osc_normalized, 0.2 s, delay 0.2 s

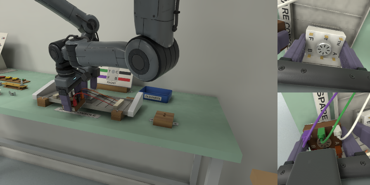R 392 2 33, 25 -6 -97, 94 -21 26, 71. L 507 -26 39, 0 0 -100, 97 -23 0, 71. Base. Camera -301 -258 309, 95 1 -30, 3 -100 7

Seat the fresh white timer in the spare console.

[0.000, 0.000, 0.000, 0.000, 0.000, 0.000, -0.31, -0.004, 0.000, -0.025, 0.000, 0.000, 0.000, -0.31, 0.000, 0.000, 0.000]
